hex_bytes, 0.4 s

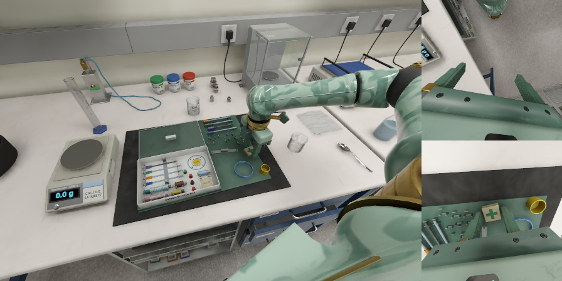R 141 479 403, 0 100 0, 39 0 -92, 43. L -462 271 -67, 1 100 0, -38 0 -92, 110. Base. Camera 509, 0 73 68, 100 0 0

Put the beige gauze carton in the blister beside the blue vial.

7FC807807800800800B8F800800800800800800000800800800
